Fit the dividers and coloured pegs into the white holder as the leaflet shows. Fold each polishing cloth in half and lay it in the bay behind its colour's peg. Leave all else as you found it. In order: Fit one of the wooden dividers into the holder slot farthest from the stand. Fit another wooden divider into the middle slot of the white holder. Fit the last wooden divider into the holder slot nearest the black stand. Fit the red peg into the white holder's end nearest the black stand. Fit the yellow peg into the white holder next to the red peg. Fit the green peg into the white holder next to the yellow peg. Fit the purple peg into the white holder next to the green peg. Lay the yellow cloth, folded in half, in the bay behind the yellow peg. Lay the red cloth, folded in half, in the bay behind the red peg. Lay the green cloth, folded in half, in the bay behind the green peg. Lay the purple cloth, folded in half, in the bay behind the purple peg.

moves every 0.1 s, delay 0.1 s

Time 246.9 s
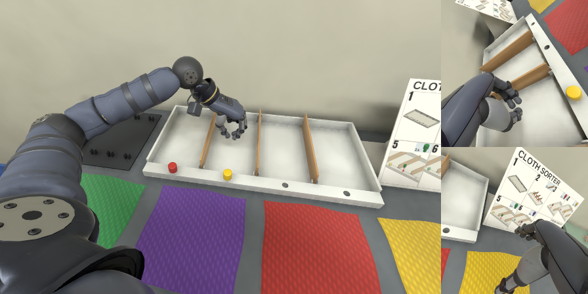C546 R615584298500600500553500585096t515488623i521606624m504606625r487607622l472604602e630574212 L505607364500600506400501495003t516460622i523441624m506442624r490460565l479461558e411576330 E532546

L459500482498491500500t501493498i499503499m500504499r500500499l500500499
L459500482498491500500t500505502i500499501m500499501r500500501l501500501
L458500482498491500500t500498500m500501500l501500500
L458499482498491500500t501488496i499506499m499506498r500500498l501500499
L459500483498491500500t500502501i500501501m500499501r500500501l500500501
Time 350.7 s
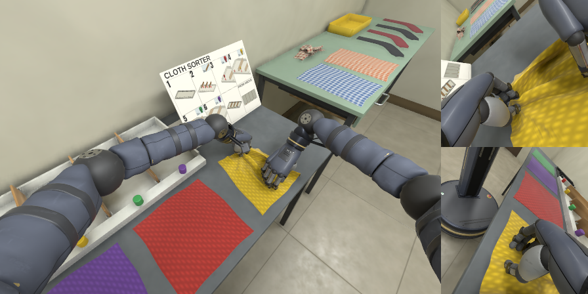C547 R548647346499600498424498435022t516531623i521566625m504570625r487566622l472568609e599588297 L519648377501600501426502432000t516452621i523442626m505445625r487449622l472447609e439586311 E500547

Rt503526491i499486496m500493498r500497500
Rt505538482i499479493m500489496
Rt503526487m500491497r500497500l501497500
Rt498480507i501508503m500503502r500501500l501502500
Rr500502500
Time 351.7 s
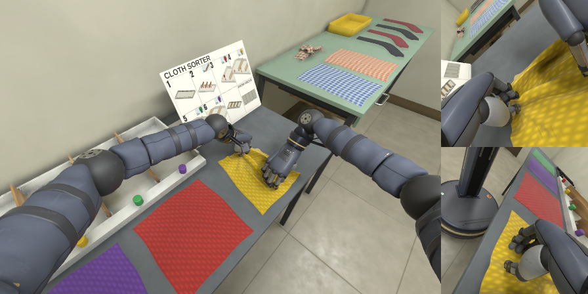C547 R548647346499600498424498435020t515529624i521565625m504565625r487565622l473567609e599588297 L519648377501600501426502432000t516452621i523442626m505445625r487449622l472447609e439586311 E500547

R500498500t500499500i500501500m500501500r500501500 L500498500
R500495500l500501500 L500494500
R500494500t500497500i500503500m500503500r500503500l500503500 L500491500
R500496500t500499500i500501500m500501500r500501500l500501500 L500489500
R500498500t500495500i500505500m500505500r500505500l500505500 L500490500
Rt500499500i500501500m500501500r500501500l500501500 L500490500
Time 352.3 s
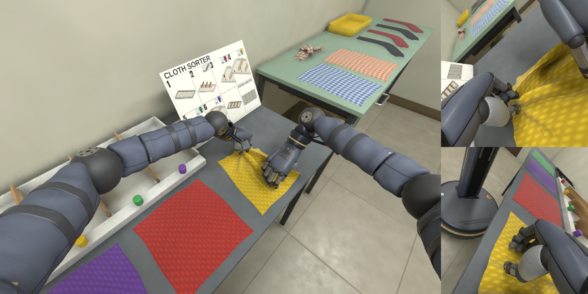C547 R548646346499600498424498435024t515527624i521567625m504567625r487567622l473569609e599588297 L519644377501600501427502432000t516452621i523442626m505445625r487449622l472447609e438585312 E500547

Rt500493500i500507500m500506500r500506500l500507500 L500491500
Rt500498500i500502500m500502500r500501500l500501500 L500491500
Rt500494500i500506500m500506500r500506500l500506500 L500492500
L500494500
L500496500
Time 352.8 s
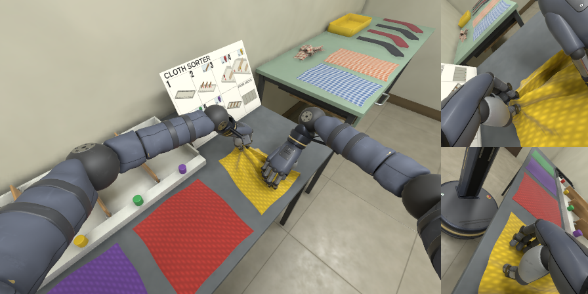C547 R548645346499600498424498435035t515522624i521572625m504572625r487572622l473574609e599588297 L519640377501600501426502432000t516452621i523442626m505445625r487449622l472447609e437583312 E500547

hold
hold
R500500501
R498501503500501500500
R497502505500502500500
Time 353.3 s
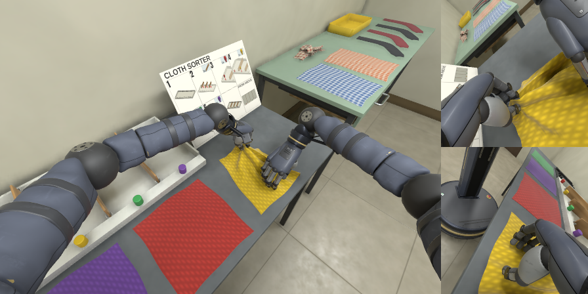C547 R548646347499600498424498435041t515519624i521575625m504575625r487576622l473578609e599588297 L519639377501600501426502432000t516452621i523442626m505445625r487449622l472447609e437582312 E500547

R497503505
R498504504
R499505502
R499504501
hold
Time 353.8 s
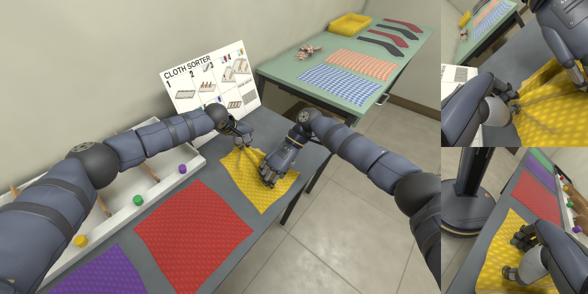C547 R547648349499600498423498436041t515519624i521575625m504575625r487576622l473578609e596588299 L519639377501600501426502432000t516452621i523442626m505445625r487449622l472447609e437582312 E500547

hold
Rt500501500r500497500l500497500
Rt500509499i500496500m500498500r500494500l500494500
Rt501516497i499492499m500496499
Rt501522495i499489498m500495499
Rt501521494i499489497m500493498r500497500l500497500
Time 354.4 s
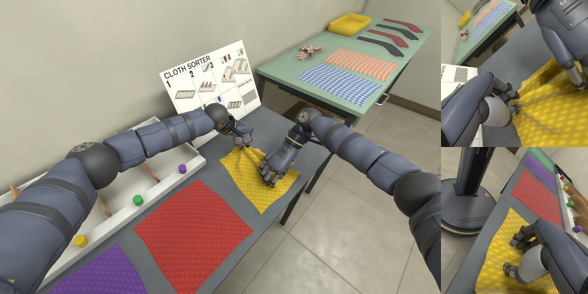C547 R547648349499600498423498436028t516528623i521570625m504573625r487570622l473572609e596588299 L519639377501600501426502432000t516452621i523442626m505445625r487449622l472447609e437582312 E500547

Rt500511497i500493498m500495499r500496500l500497500
Rt499486504i501504502m500499501r501500500l500500501
Rt499488505i501505503m500502502r500497500l500497500
Rt499495502i500501501m500501501r500497500l500496500
Rt501509498i500494499m500498500r500496500
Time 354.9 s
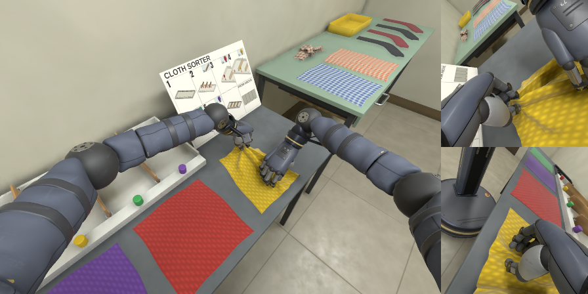C547 R547648349498600498423498436021t516532623i521567625m504569625r488567622l472569609e596588299 L519639377501600501426502432000t516452621i523442626m505445625r487449622l472447609e437582312 E500547

Rm500497499r500497500l500497500
Rt500503500i500498500m500498500r500498500
Rt499488503i500505501r500503500l500503500
Rm500500501
hold
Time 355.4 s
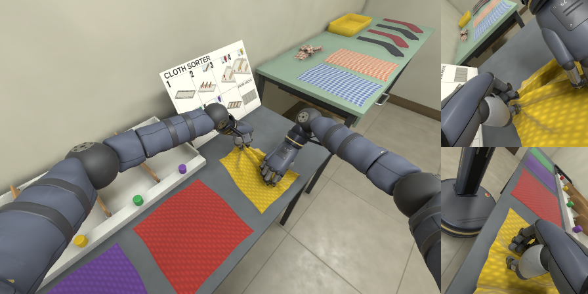C547 R547648349498600498423498436016t516534623i521564625m504567625r487565622l472567609e596588299 L519639377501600501426502432000t516452621i523442626m505445625r487449622l472447609e437582312 E500547

Rt499493501
Rt499494501
hold
Rt499496501m500499500r500499500l500499500
Rt500503500i500498500r500494500l500495500
R501502500t501512497i500494499m500497499
Rt503525491i499487496m500493497l500496500
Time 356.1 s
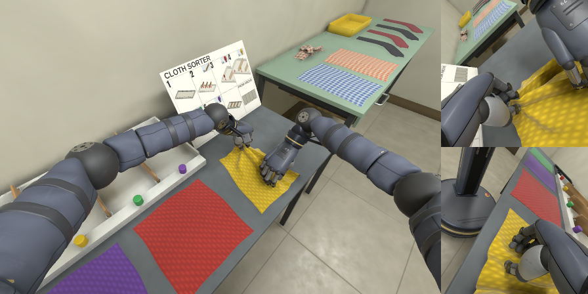C547 R547648349499600498423498436021t515529624i521566625m504566625r488564622l472566609e596588299 L519639377501600501426502432000t516452621i523442626m505445625r487449622l472447609e437582313 E500547

Rt505538482i499481493m500489496r500498500l500497500
Rt504529485i499484494m500490497r500498500
R499500500t503523487i500485494m500493498r500498500l500497500
Rt504524486i500481493m500493498r500497500l500497500
Rm501493497r500497500
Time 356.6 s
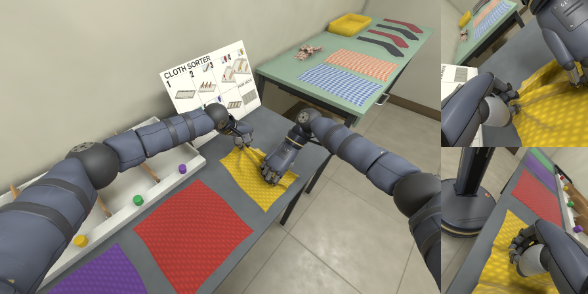C547 R547648349498600498423498436000t516548619i521560624m504558623r488560622l472561609e596589299 L519639377501600501426502432000t516452621i523442626m505445625r487449622l472447609e437582313 E500547

Rt504524485i498480492m501492497r500497500l501497500
Rt504525484i496479491m501491497r500497500l501497500
Rt504526484
Ri499478491m500491497r500498500l500498500
Ri502477490
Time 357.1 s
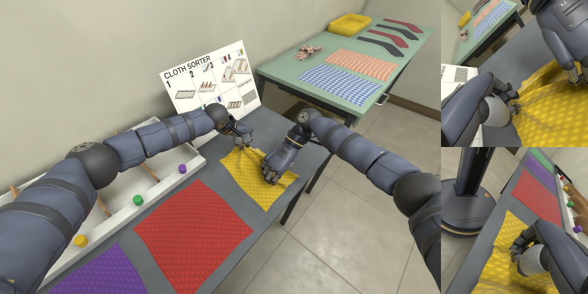C547 R547648349498600498423498436000t513549619i517559624m504557623r488556622l473557609e596589299 L519638377501600501426502432000t516452621i523442626m505445625r487449622l472447609e437582313 E500547

Rt507527483m501490496r500498500l500499500
Ri498476489m501489495l500498500
Ri495478490
Rt505527483m500488495r500499500
hold
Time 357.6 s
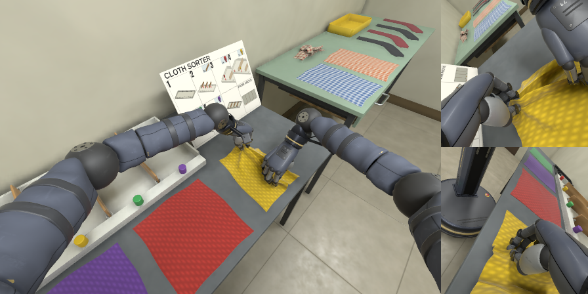C547 R547648349498600498423498436000t515550619i524558625m504557624r487554622l472555609e596588299 L519638377501600501426502432000t516452621i523442626m505445625r487449622l472447609e437582313 E500547

Ri495477489r500499500
Rt506528482m501488495r500498500l500499500
hold
R501501500m502487494
R501499500l500499500
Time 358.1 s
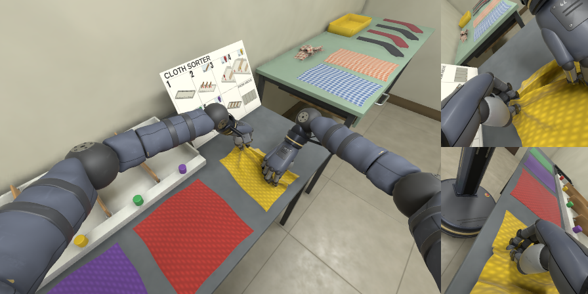C547 R547648349498600498423497436000t515550619i524557625m503557625r487552622l472554609e596588299 L519638377501600501426502432000t516452621i523442626m505445625r487449622l472447609e437582313 E500547

R500496500i495476489 L500499500
R500493500501499500500
R500491499501498499500t506529481 L499498500499499501500
R500489499r500499500 L499497499
R500488500501499499500 L500496499
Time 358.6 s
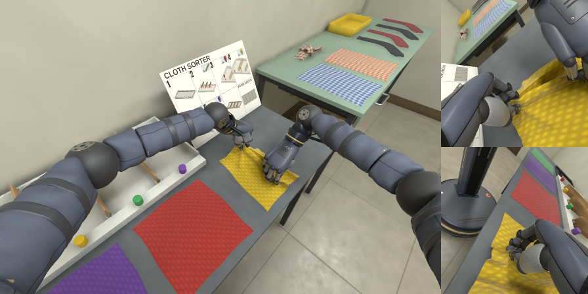C547 R547645348499600499424499435000t515550620i524557625m504557625r487552622l472553609e597587299 L519638377501600500427501432000t516452621i523442626m505445625r487449622l472447609e437582313 E500547

R499488500501499500500 L499496500500499501500
R499486500500498500500 L499493500
R500482499 L499489499500499501500
R499479499500499500500 L499485498
R500478499501499500500 L499482498501500501500
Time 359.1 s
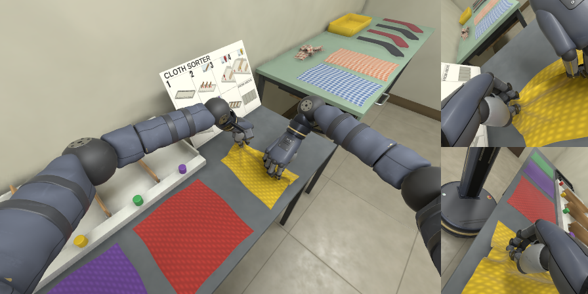C547 R547637348500600500426500433000t515550620i524557625m504557625r487551622l472553609e598585299 L518634377499600500428499431000t516452621i523442626m505445625r487449622l472447609e437580313 E500547

R500477499 L498480499501500502500
R499476499500499501500e504488502 L499480499501499502500
R498476499500498501500 L498480499502499501500
R498476499 L497480498502500501500
R495475498501499501500 L495478497501500502500e493484503
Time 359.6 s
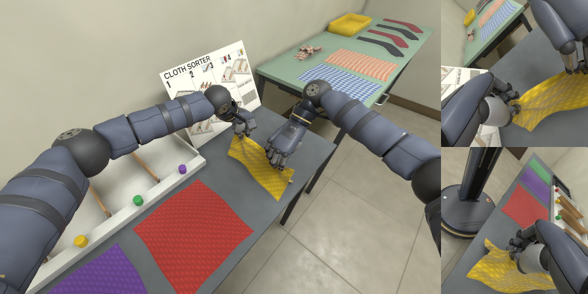C547 R546624348499600501428500431000t515550620i524557626m504557625r487551622l472553609e600580300 L517624376497600503429500430000t516452621i523442626m505445625r487449622l472447609e434575314 E500547

R493474497 L493475497502500502500e491483503
R492473496501499501500 L491474497502500503500
R490472496501499502500 L490473496502500502500
R489473496502500502500 L490472496502500502500
R490476496501500501500 L490475496502500503500
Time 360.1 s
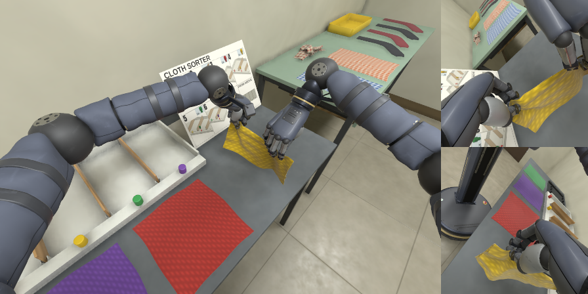C547 R542609346496600503429500430000t515550620i524557626m504557625r487551622l472553609e601575301 L513609375493600507429500430000t516452621i523442626m505445625r487449622l472447609e429567315 E500547

R492479497501499501500 L492479497502500502500
R494485498 L495485498501500501500
R497492499 L497492499
hold
hold
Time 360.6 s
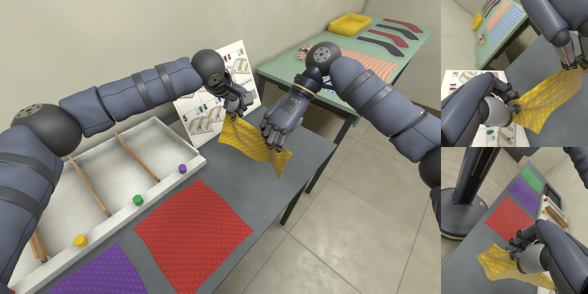C547 R539601345495600505429500429000t515550620i524557626m504557625r487551622l472553609e600572303 L510601374490599509429499430000t516452621i523442626m505445625r487449622l472447609e426562315 E500547

L500500500
hold
hold
hold
hold
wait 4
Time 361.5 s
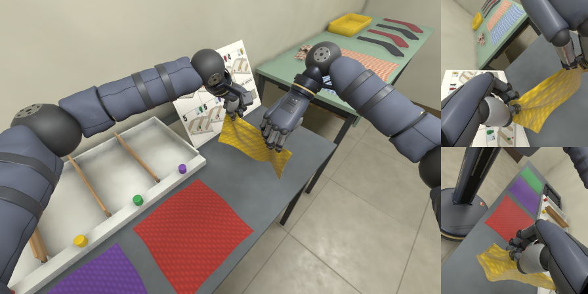C547 R539601345495600505429500429000t515550620i524557626m504557625r487551622l472553609e600572303 L510601374490599509429499430000t516452621i523442626m505445625r487449622l472447609e426562315 E500547

B500500506
B500500518
B500500533
R497499500 L497500500 B500500545
L496500500 B500500556
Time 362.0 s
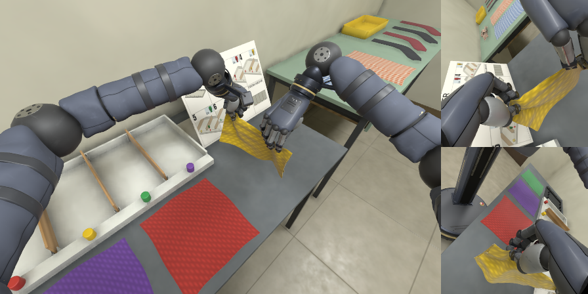C547 R539601345495600505429500429000t515550620i524557626m504557625r487551622l472553609e601572301 L509601374490599509429499430000t516452621i523442626m505445625r487449622l472447609e427562317 E500547

B500500564
R499500500 B500500570
L500499499501500500500 B500500573
R499500499 B500500574
Re502495500 L499500500 B500500573
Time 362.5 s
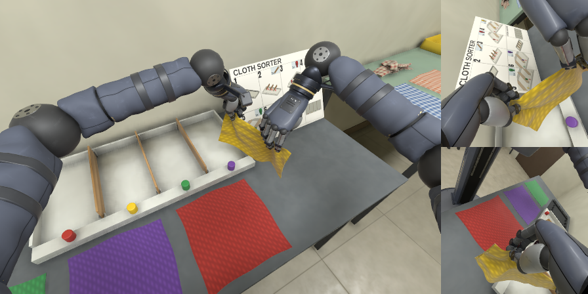C547 R538601345495600504429500429000t515550620i524557626m504557625r487551622l472553609e600572303 L509601373490599509429499430000t516452621i523442626m505445625r487449622l472447609e426562315 E500547

B500500569
B500500561
B500500551
L502499499 B500500540
R502500499 B500500528
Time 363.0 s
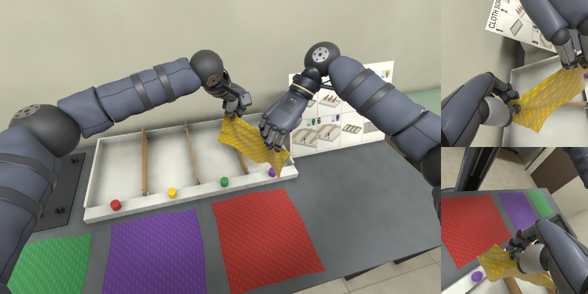C547 R538601345496600505429500429000t515550620i524556625m504557625r487551622l472553609e602571301 L509601374490599510429500430000t516452621i523442626m505445625r487449622l472447609e427562316 E500547

B500500514
R502500499 L503500499
R502500500
L501500500
hold
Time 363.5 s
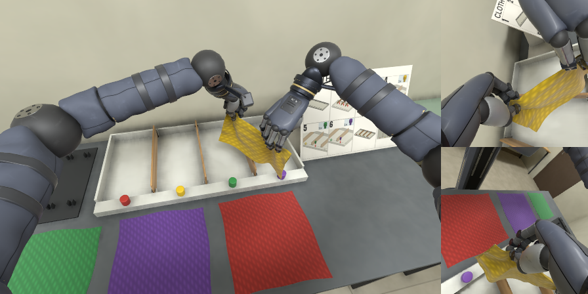C547 R539601345495600505429500429000t515550620i524556625m504557625r487551622l472553609e600571303 L510601373490599510429500430000t516452621i523442626m505445625r487449622l472447609e426562315 E500547

hold
hold
hold
hold
hold
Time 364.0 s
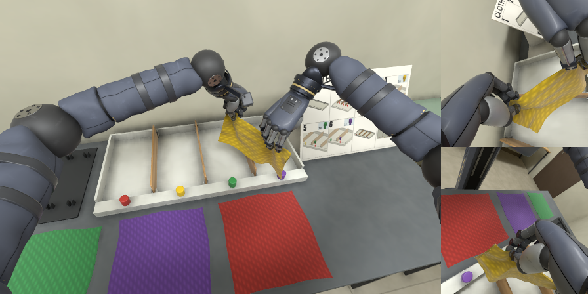C547 R539601345495600505429500429000t515550620i524556625m504557625r487551622l472553609e601571303 L510601374490599510429500430000t516452621i523442626m505445625r487449622l472447609e426562315 E500547

E505497
E519488
E532480
E533479
hold
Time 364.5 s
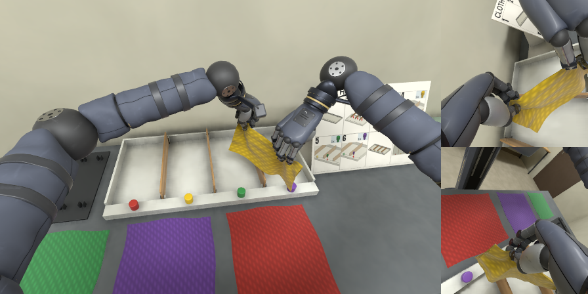C544 R548602341496600505424500436000t515550620i524556625m504557625r487551622l472553609e606572293 L521602372491599510423500436000t516452621i523442626m505445625r487449622l472447609e433563321 E505544

hold
hold
hold
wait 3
R496500502500502500500 L499500503500502500500
R492501504500504500500 L497501506500504500500
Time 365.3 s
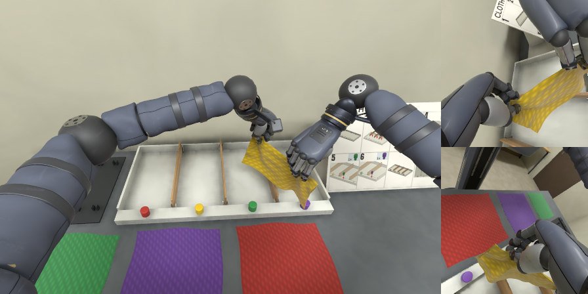C542 R554603338496600505420500440000t515550620i524556625m504557625r487551622l472553609e610573287 L529603370491599511420500440000t516452621i523442626m505445625r487449622l472447609e439564324 E508542

R486502508500506500500 L495502511501506500500
R481503511501509500500 L493503516501509500500
R475503514501512500500 L491504521501512500500
R472504516501514500500 L490504523501514500500
R470504517501515501500 L491504524501515500500
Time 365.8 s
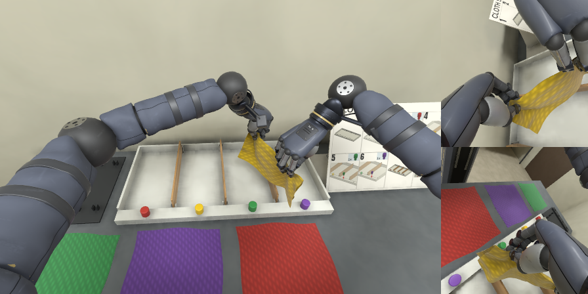C542 R546604343497600506412500452000t515550620i524557626m504557625r487551622l472553609e606574290 L526604377493599513412500452000t516452621i523442626m505445625r487449622l472447609e438565324 E508542

R471504517501515501500 L490504524501515500500
R471504517501515500500 L490504525501514500500
R471504517501514500500e486498509 L490504524501514501500
R471504516501513501500 L490505523502514501500
R473506514501513501500 L489506521502513500500
